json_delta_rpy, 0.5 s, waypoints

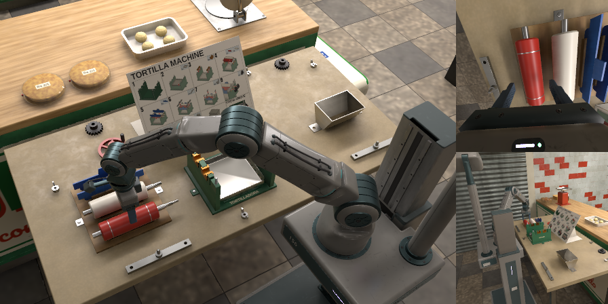R 530 -390 919, 0 1 -100, -12 -99 -1, 72. Base. Camera 746 394 2103, -37 -53 -76, -84 54 4

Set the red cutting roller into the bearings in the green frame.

{"arm": {"position": {"x": 3.2, "y": 0.1, "z": -64.5}, "rotation": {"roll": -0.2, "pitch": -0.2, "yaw": 3.2}}}
